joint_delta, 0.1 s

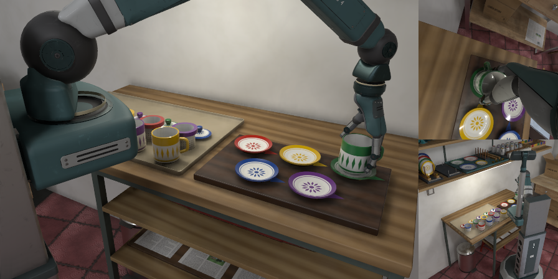R joints 22 58 69 53 75, 650 -197 99, 8 60 -80, -9 -79 -60, 83, tips 12 30 127, 24 127 113, 4 130 119. Torso joints 734. Base. Camera -105 -607 484, 55 71 -44, 79 -61 0

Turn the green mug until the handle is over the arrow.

R498499503497597485t501519496i499498501m501491504 B500500500
